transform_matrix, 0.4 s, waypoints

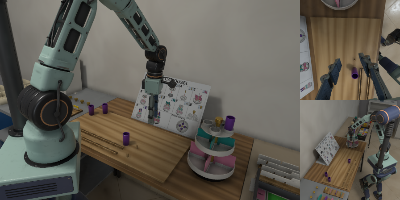R 404 228 196, 1 -1 -100, -49 -87 0, 54. Base. Camera 159 -562 639, 25 88 -40, 97 -26 5
matrix: 0.874 -0.485 0.010 0.404 -0.485 -0.874 -0.009 0.228 0.013 0.003 -1.000 0.196; gripper: 0.054
base: 0.000 0.000 0.000

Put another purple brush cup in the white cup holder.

matrix: 0.968 -0.251 0.006 0.296 -0.251 -0.968 -0.005 0.303 0.007 0.003 -1.000 0.126
